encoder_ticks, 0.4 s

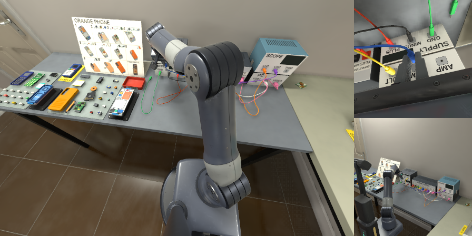R joints -34 40 55 -20 60 41, 624 306 948, 52 -1 -85, 1 100 0, 12. Torso joints 343. Base. Camera 10 163 1355, 53 7 -84, 13 -99 0
1656,2500,2674,1819,2735,2516,12,343,0,0,2048

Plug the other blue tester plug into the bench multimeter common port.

1657,2500,2676,1812,2723,2520,0,343,0,0,2048
